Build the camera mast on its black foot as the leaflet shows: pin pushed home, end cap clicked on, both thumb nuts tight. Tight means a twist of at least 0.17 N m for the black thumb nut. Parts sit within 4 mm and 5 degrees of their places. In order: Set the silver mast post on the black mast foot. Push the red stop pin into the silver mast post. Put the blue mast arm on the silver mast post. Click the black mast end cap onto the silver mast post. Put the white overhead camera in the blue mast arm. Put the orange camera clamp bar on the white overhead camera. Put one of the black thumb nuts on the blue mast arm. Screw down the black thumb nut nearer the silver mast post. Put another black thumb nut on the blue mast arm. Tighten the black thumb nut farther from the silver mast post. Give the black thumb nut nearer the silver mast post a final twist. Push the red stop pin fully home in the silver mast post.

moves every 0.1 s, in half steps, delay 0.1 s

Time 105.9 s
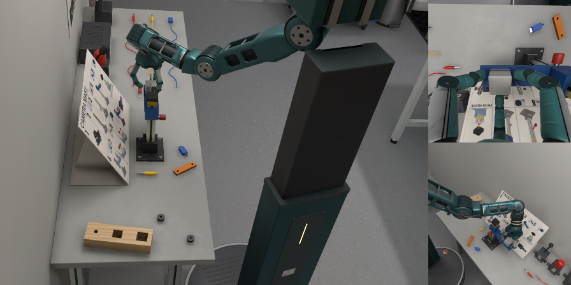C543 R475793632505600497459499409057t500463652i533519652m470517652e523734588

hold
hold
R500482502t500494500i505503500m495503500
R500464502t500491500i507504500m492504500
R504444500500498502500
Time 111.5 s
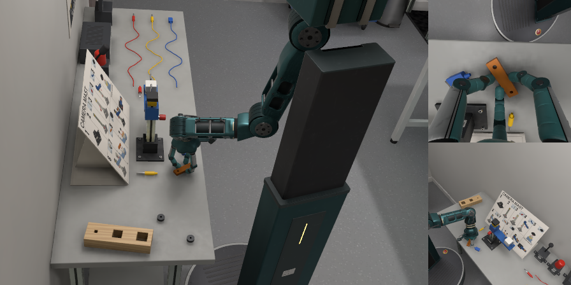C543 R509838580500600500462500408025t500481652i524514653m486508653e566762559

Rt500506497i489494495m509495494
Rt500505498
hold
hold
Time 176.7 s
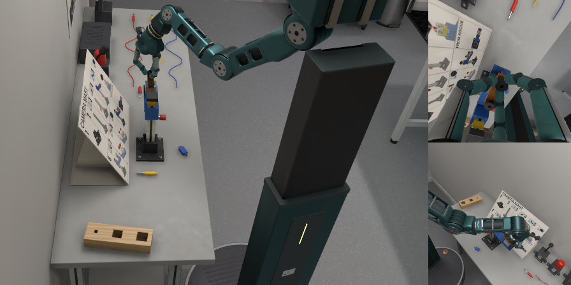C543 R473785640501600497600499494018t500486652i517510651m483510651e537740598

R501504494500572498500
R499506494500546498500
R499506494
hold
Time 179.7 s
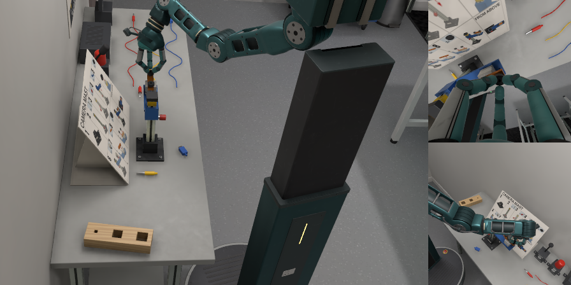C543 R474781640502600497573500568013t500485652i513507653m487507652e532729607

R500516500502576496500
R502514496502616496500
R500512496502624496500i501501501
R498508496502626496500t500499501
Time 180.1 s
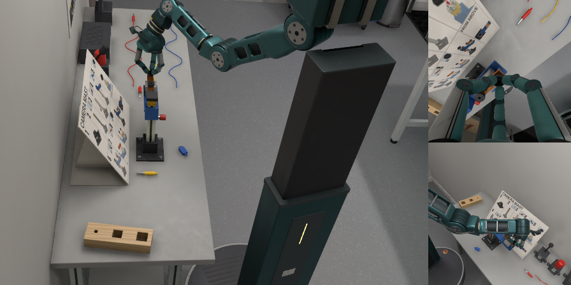C543 R474782641503600498597498524013t500485652i513507652m487507652e535735603

R498502498502610498500
R498496500502528500500i501501501
R498492500500438502500i501501500
R500492502498390504500
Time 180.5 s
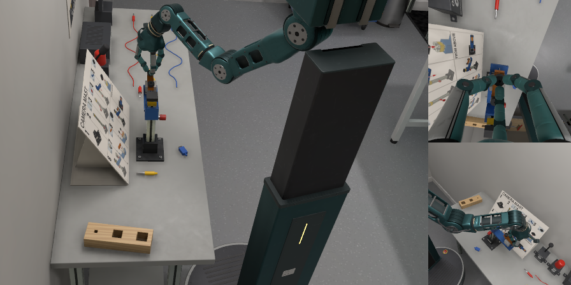C543 R474781640503600497598496481014t500484653i514508653m487508652e537741596

R500496504497380506500
R500504502495380506500t500501500i499500500
R498510500496392504500
R498512500500470502500
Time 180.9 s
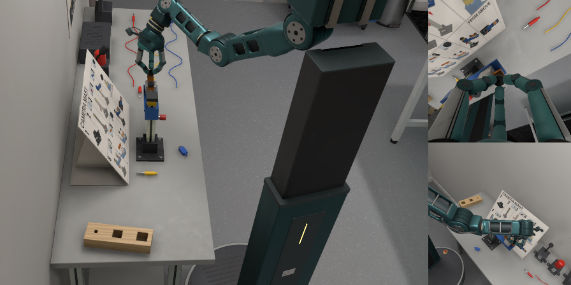C543 R474781641503600497579499561014t500485653i514508653m487508652e534732605

R500514498502560498500
R502514498502610496500t500499500
R502512498502624496500t500499499
R500508498502626496500
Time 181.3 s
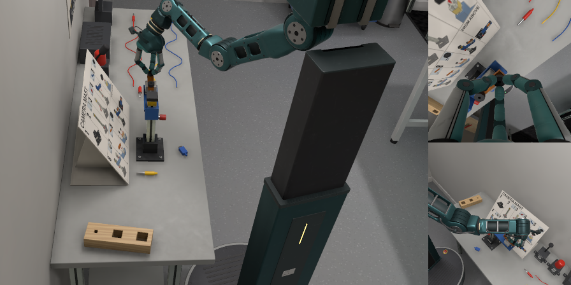C543 R474782641503600497597498526014t500485653i514508653m487508652e535734603

R498504498502616498500i500500499
R496496498502536500500
R498490500500444502500t500501500i499500499
R500492502500392504500i496498498m502499499
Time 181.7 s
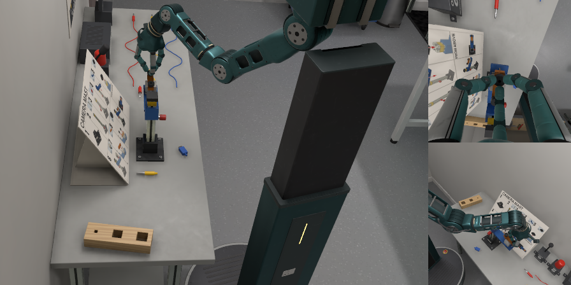C543 R474781640503600496598496479015t500484652i514508652m487508652e537741596

R500496504497380506500t500504498i492496497m507496497
R500504502497380506500t500506497i491495496m509495495
R500510502497388506500t500499501i502501502m498501501
R498512500498462504500t500497502
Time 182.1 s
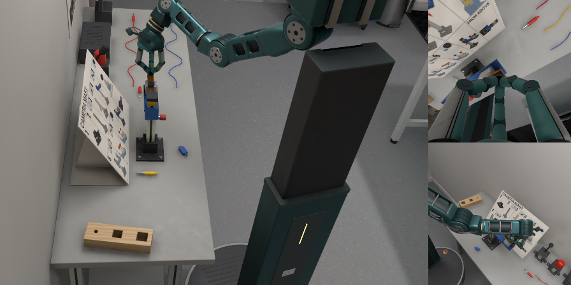C543 R474781640503600498580499560002t500489650i507504649m493504649e534732605

R500514500500554498500t500495504
R502516498502608496500t500496502i506503502m495503502
R502514496502622496500t500499501i507504503m495503503
R502510496502626496500i507504503m494504503
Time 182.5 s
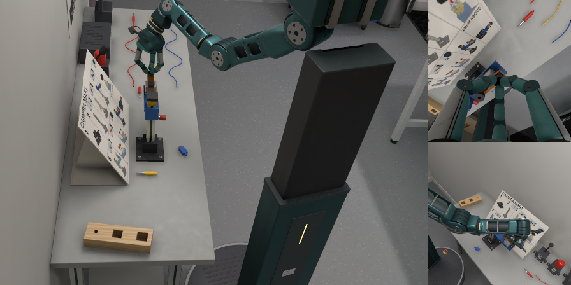C543 R474782641502600498596498528008t500484653i509505650m491505650e535734603

R500506498502620496500i508504504m493504504
R498500498500546500500t500500499i508505504m492504504
R498494498500452502500i508505504m492505504
R502494500500396502500i507504503m493504503
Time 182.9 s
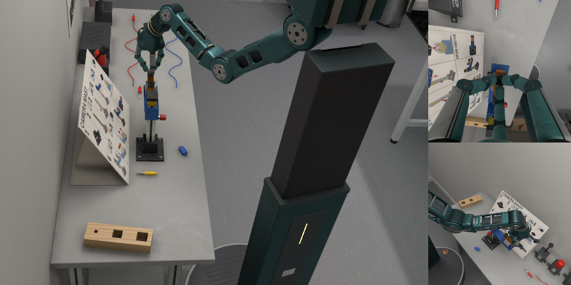C543 R474781640503600496597497478014t500484653i513507652m486508653e537741596

R502498504497380506500m501500500
R500504504495380506500i499499500m503498499
R498510504495386506500i496498498m504498498
R498512500498452504500i495497498
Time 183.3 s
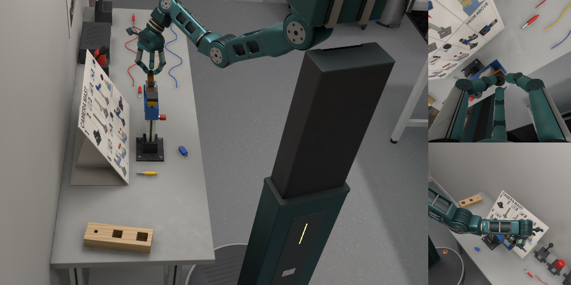C543 R474782641503600497581499558019t500484652i517510654m485509654e534732605

R500512498502544500500m502499499
R502512498504604496500t500500501
R500510498502624496500m503498500
R500508498502626496500
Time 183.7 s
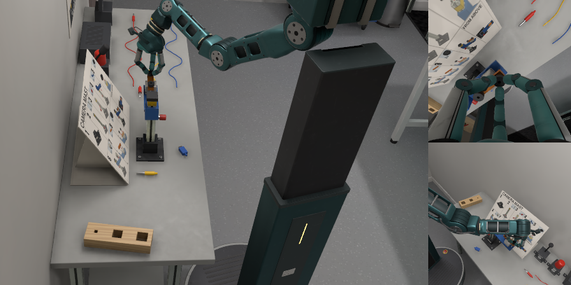C543 R474782640503600498595498530016t500484652i515508653m485509653e535734603

R500504500502622496500i498499499m503498499
R498498500502554498500
R498492502502462502500t500501500i497498499
R500492502500400504500m502499499
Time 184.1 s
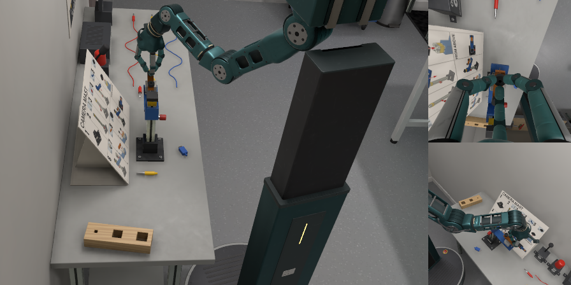C543 R474782640503600497597496476014t500484653i514508653m487507652e537741596

R500494504497380506500m500500499
R500502504497378506500i499500500m499501501
R500510502498382504500i501500500
R498510498498412504500
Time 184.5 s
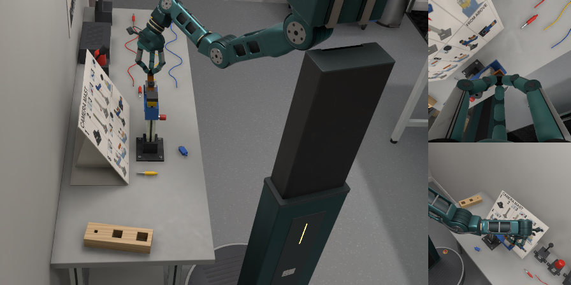C543 R474781641502600498582499557012t500485653i512507652m488507652e534733604

R500508500498458502500m498501501
hold
Rm497502502
Rm496502502
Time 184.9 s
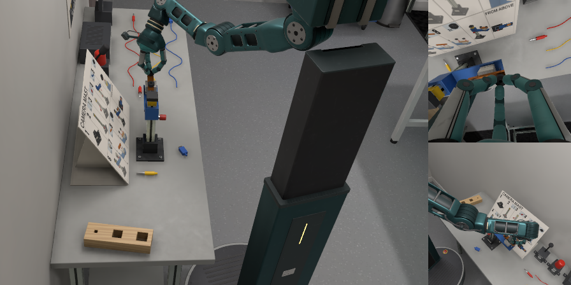C543 R474782640502600497562501578012t500485653i514508652m489506651e530724609

R500510502502532498500
R500514502502580496500m495503503
R502516500502614496500
R502516498502624496500m495503504
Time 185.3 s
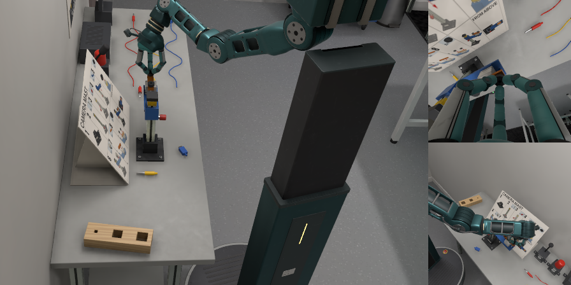C543 R474782641503600497586499552012t500485653i513508652m489506651e533730606

R500512498504626496500m494504504
R498508500504624496500
R496502500504564498500t500500499m492505504
R498496500502470502500m491505505
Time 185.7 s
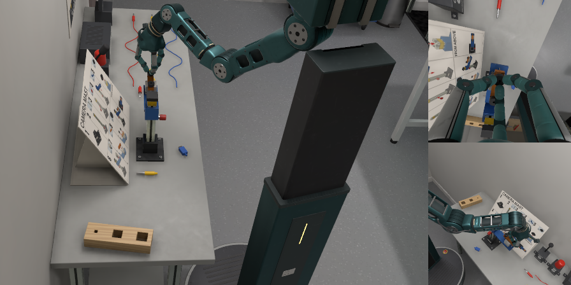C543 R474782640503600496597496478012t500485653i513508652m490506651e537741597

R500494500500404504500
R500496504498382504500m497502501
R500502504498380504500m503498498
R498508502497382506500m505497497
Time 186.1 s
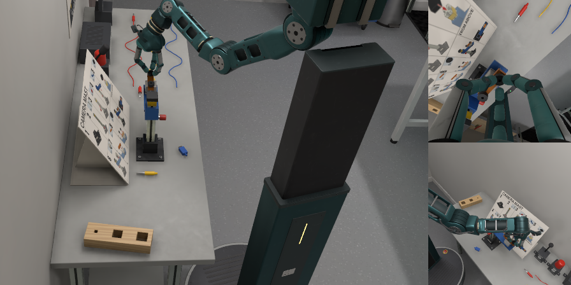C543 R474781640504600497593498536017t500485652i513508652m482510655e536736602

R498512500498434504500t500500501
R500512500500526500500
R502514498502596496500
R502512498502622496500m502499499
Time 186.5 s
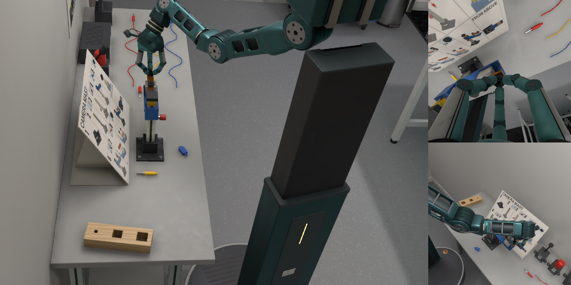C543 R474782641503600498584499553015t500485652i513508652m485509653e533730606

R500508498502626496500m503498499
R500506498502626496500t500499500
R498500500502572498500
R498492500502478502500
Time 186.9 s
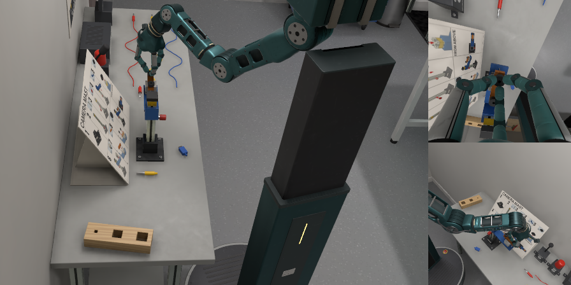C543 R474782640503600496596496472015t500485652i514508652m486508652e537740597

R500490500500408504500i499500500
R500494504498382504500
R500502504498380504500m499500500
R498508502497382506500
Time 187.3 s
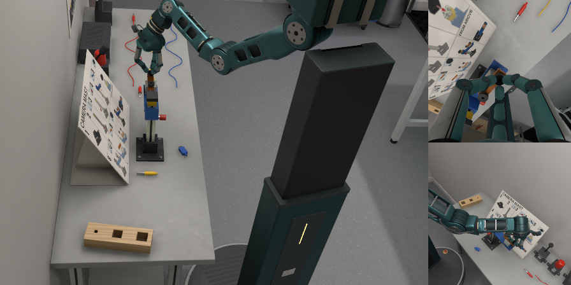C543 R474781640503600497594498534013t500484652i513508652m488507652e536737601

R498512500498426504500
R498514500500518500500
R502514500502590496500
R502514498502620496500t500501500m500500501
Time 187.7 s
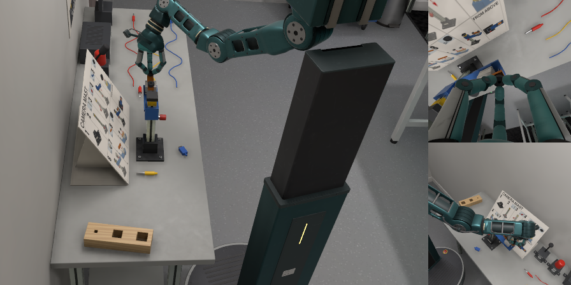C543 R474782641503600498584499555014t500484652i513508652m487508652e532729607

R500512498502626498500
R500506498502626498500
R498500498502582498500
R498494500502488500500m499501502
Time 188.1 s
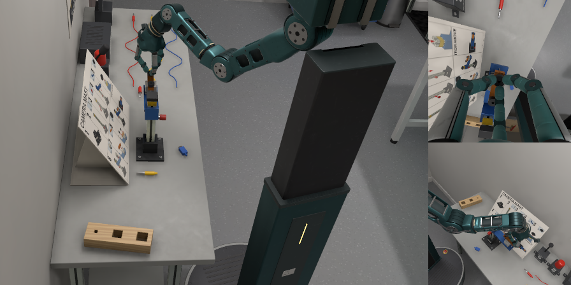C543 R474782640503600496596497473014t500484653i513508652m488507652e537740597

R498492500500414502500
R500494502497384506500m499500500
R500500504497378506500m500500499
R500508504497380506500
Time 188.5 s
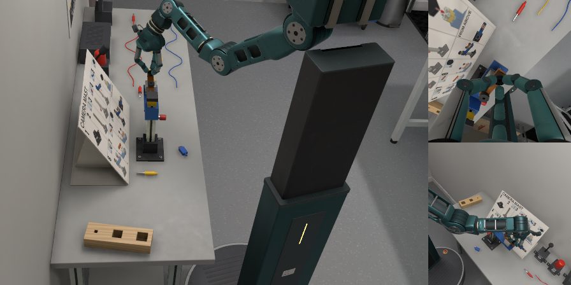C543 R474781640503600497595498531014t500485653i513508652m486508653e536737601

R498512500498418504500
R498512500500508500500
R502514500502586496500t500499500m501499500
R502514498502620496500
